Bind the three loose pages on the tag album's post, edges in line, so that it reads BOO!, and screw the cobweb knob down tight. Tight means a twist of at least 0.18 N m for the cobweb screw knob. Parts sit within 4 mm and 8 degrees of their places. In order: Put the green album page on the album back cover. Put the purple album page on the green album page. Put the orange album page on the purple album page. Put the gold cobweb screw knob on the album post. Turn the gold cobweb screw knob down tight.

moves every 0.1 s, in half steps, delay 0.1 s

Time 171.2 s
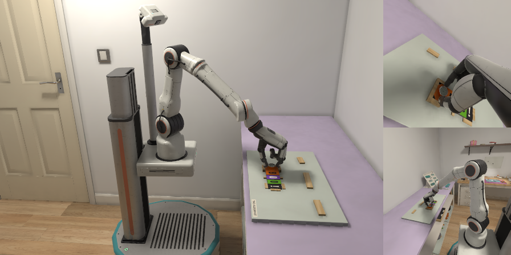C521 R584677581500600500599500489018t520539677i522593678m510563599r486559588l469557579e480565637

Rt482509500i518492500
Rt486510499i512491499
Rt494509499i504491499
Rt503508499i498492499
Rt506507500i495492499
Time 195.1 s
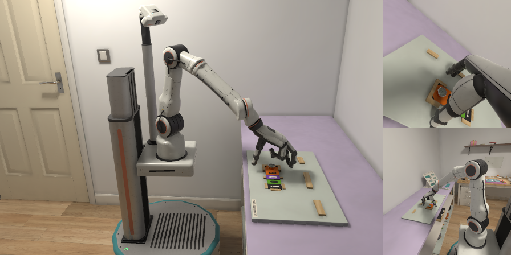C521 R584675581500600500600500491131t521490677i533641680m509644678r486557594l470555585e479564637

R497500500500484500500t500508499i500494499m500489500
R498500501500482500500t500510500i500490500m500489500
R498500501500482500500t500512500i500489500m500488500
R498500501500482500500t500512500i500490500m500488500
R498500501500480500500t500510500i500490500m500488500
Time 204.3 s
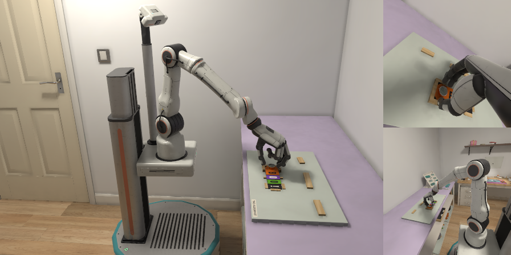C521 R583676582500600500597501474045t521533676i534599678m509599678r486557593l470556584e477564640

R499500498500472500500
R500502500500472500500
R500502500500474500500
R497502500500478500500
R497502500500484500500
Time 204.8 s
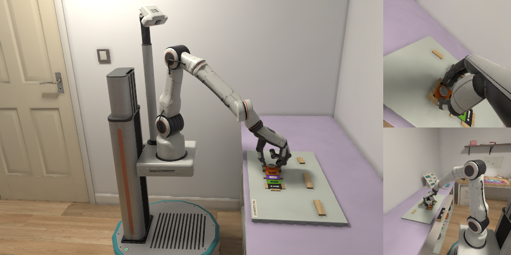C521 R583677582500600500600500504045t521533676i534599678m509599678r486557593l470556584e481565635

R499502498501488502500
R500502500t500501500
R498506501
hold
Rt500505500i500494500m500494500
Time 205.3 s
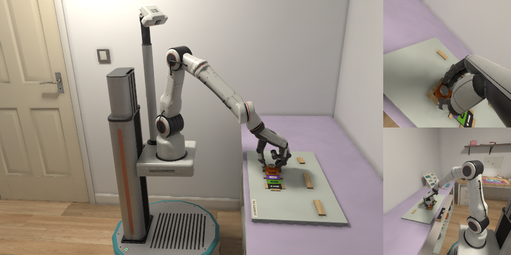C521 R583677582499600500599501513045t521534676i534599678m509599678r486557593l470556584e483566633

Rt500510500i500489500m500489500
Rt500511500i500488500m500488500
Rt500510500i500487500m500488500
Rt500509500i500500499m500500499
Rt500502499i499497498m500497498
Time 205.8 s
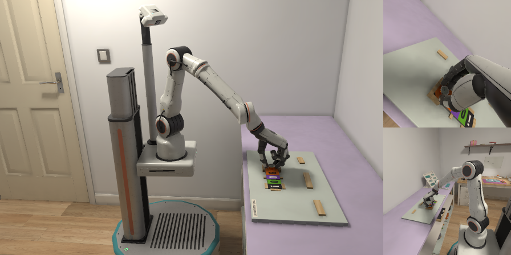C521 R583678582499600500599501513025t521544676i534590679m509590679r486557593l470556584e483566633

Rt501511496i498493497m500493496r500501497l500500497
Rt502519493i497486496m500487495r500500496l501500496
Rt502521493m500487495r500500496
R498500501t502522493i498486496m499486495r500500496l501501496
Rm499487495r500500496
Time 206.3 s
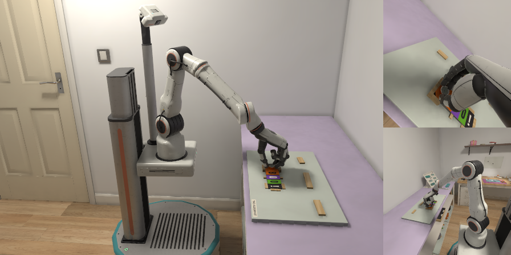C521 R583678582499600500599501513022t522546676i534588678m509589678r486557590l470556581e483566633

Rr500501496l501501497
Rr500501496l500501497
hold
Rr500501496l500501497
R497500500500506500500
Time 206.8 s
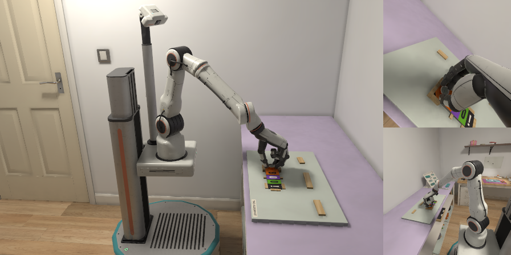C521 R583678582499600500599501513021t522546676i534587678m508588678r486558584l470558576e483566633

R497498500500516500500r500501497l500501497
R497498500499522498500
R497498500499524498500i497488496r499502498l500501498
R497498500500524500500
R497498500500524500500
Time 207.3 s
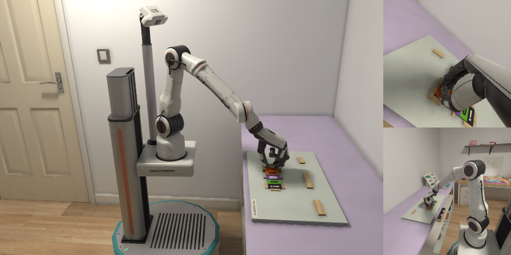C521 R583678582500600500600500501021t519546676i535587678m509589678r486559580l469559573e481565636

R498498501497524500500t507522493r500501499
R498498501497524500500
R497498500500524500500t510522493m500485494
R497498500500522500500
R497498500498522501500
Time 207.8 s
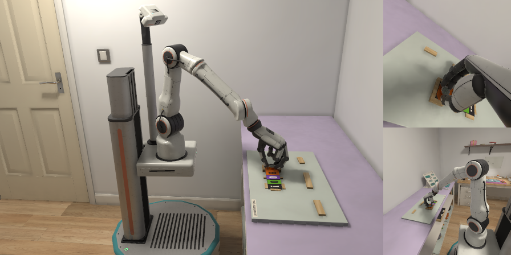C521 R583678582500600501597501477021t517546676i534586678m509589678r486561579l469559572e478564639

R498498501500522500500
R498498501499518498500
R500498500497512500500t511522493
R500498500498508501500
R498500501500508500500t513523493
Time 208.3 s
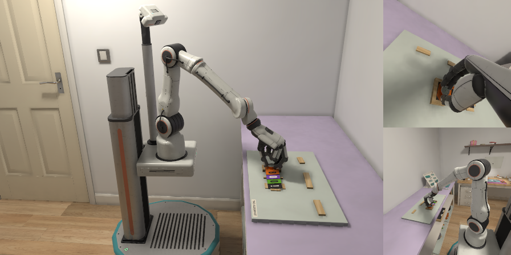C521 R583678582500600500592500462020t517546676i534586678m509589678r486561579l469559572e476564641

R497500500500508500500
R497498500500508500500
R499498498500506500500
hold
R497498500
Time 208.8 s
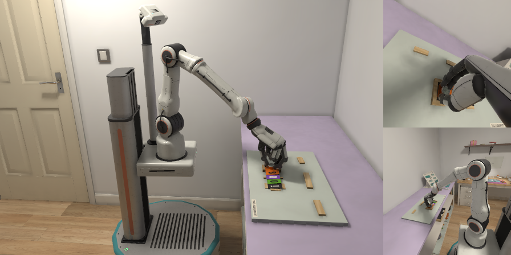C521 R583678582500600500590500456020t523546676i534585677m509589678r486561579l469559572e476564641

Rt505523492i498491497
hold
R498498501500500500500t504520494i498493498m499488495
Rt502508498i499497499m499495498
R499498498500502500500t500499500i500501500m501500500
Rt500499500m500501500
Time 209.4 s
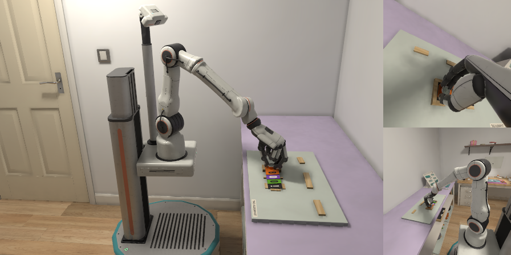C521 R583678582500600500590500457020t523546676i534585677m509589678r486561579l469559572e476564641

Rt500498500i500502500m500501500
R497498500500502500500t501498500i500502500m500502500
Rt500496500i500505500m500505500r500500501l500500501
Rt499490500i500513500m500510499r500496504l500499502
Rt498486500i500518500m500513499r500497509l501497507
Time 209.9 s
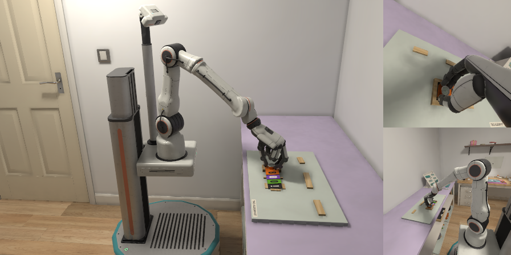C521 R583678582500600500590500456028t523542676i534589678m509593679r486561579l469559572e476564642

Ri499516500m500511500r500498506l502496507
Rt499493500i500507500m500506500r500500504l501498508
Rr500500503
Ri500498500l500501504
Rr500500503l501500503
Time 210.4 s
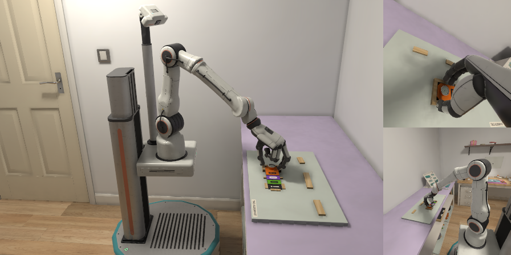C521 R583678582500600500590500456058t521528676i534607678m509606678r486557587l470555581e476564642

R500498500r500500503
R500494500r500500503
R498490501t500498500i500502500m500502500r500500503
R497478500t500492500i500508500m500508500
R496464501t500487500i500513500m500513500
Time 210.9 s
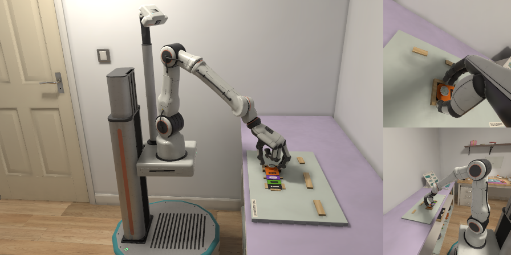C521 R583677582500600500590500455059t521527676i534606678m509607678r486557593l470556585e475563642

R487448506496500495500t500483500i500517500m500516500
R476438512495500491500t500485500i500514500m500514500
R456436523493500485500i500509500
R442438530491500479500
R433440531490500478500
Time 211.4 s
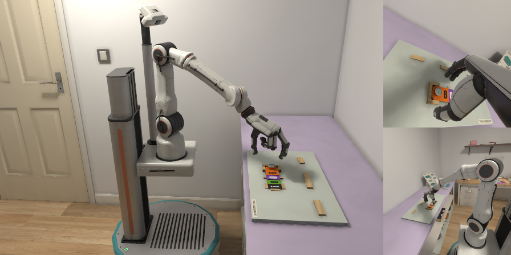C521 R578663585507600496589492455099t521506677i534626678m509627678r486557594l470556585e462563650

R440450528490500482500
R467474517495500491500
hold
hold
hold
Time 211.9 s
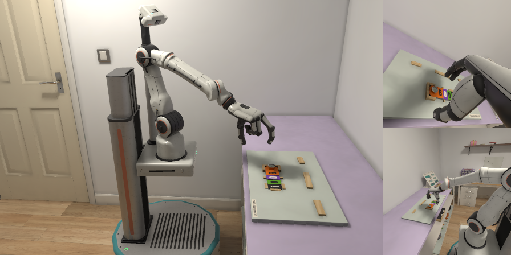C521 R567652590522597489587476456101t521505676i534627678m509627678r486557594l470556585e443567664

hold
hold
hold
hold
hold
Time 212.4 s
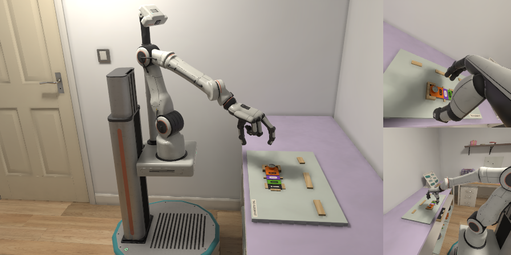C521 R568653590520597490587477456101t521505676i534627678m509627678r486557594l470556585e443567664

hold
hold
hold
hold
hold
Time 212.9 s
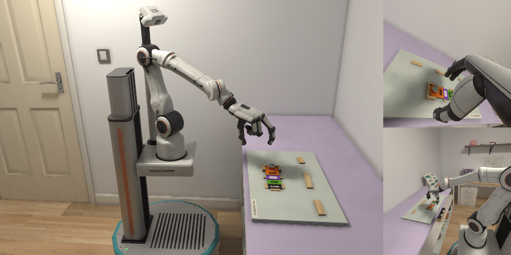C521 R568653590520597490587477456101t521505676i534627678m509627678r486557594l470556585e443567664

done
